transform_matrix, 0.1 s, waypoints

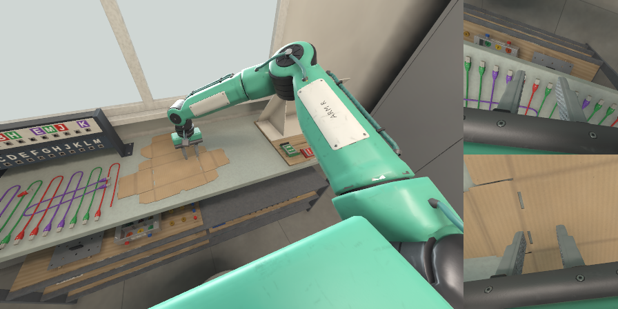R 646 -24 866, -1 0 -100, -7 100 0, 39. L 412 564 975, 2 -9 -100, -12 99 -9, 40. Base. Head -20 45. Camera 131 -25 1355, 66 -24 -71, -34 -94 0
right matrix: -0.997 -0.074 -0.009 0.646 -0.074 0.997 0.003 -0.024 0.009 0.004 -1.000 0.866; gripper: 0.039
left matrix: -0.993 -0.121 0.016 0.412 -0.122 0.988 -0.090 0.564 -0.005 -0.092 -0.996 0.975; gripper: 0.040
base: 0.000 0.000 0.000
head: -0.349 0.785

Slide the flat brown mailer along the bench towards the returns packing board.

right matrix: -0.997 -0.072 -0.007 0.647 -0.072 0.997 0.009 -0.025 0.006 0.009 -1.000 0.865
left matrix: -0.986 -0.163 0.022 0.413 -0.165 0.977 -0.132 0.564 0.000 -0.134 -0.991 0.959
base: 0.000 0.001 0.000
head: -0.345 0.785
